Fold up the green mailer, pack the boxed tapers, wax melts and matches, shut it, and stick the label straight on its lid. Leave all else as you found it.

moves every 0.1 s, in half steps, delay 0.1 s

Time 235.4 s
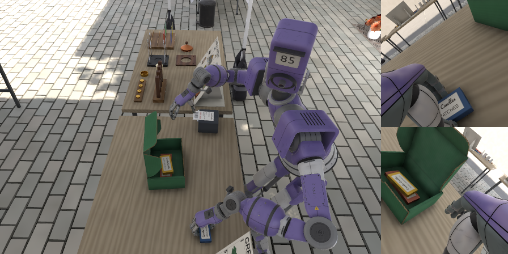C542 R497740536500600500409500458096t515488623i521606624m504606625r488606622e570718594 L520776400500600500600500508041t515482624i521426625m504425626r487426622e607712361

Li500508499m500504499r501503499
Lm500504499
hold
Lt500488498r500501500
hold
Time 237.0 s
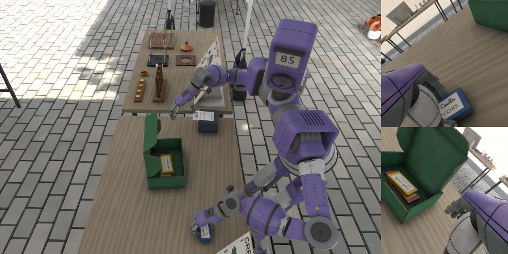C542 R497740536500600500409500458096t515488623i521606624m504606625r488606622e570718594 L520771400500600500600500508040t515482624i521427626m504426625r488426622e606710360

L476426537e463508503
L470426550
L468432560
L468440570
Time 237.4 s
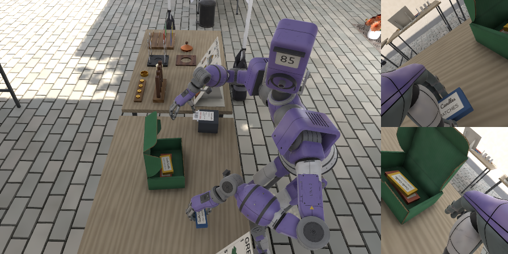C542 R497740536500600500409500458096t515488623i521606624m504606625r488606622e570718594 L513754412500600500600500508040t515482624i521427626m504426625r488426622e596715362

L466448577
L465456584
L464464587
L464474587
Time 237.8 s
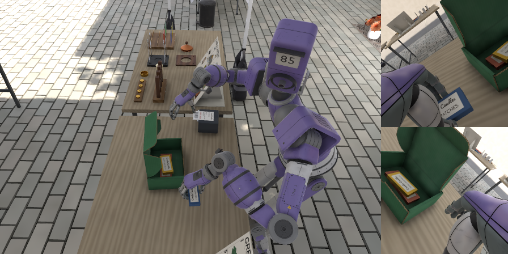C542 R497740536500600500409500458096t515488623i521606624m504606625r488606622e570718594 L506745430500600500600500508040t515482624i521427626m504426625r488426622e576725374

L464482593
L462490594e417512575
L458496595e425506579
L457506593e435506581
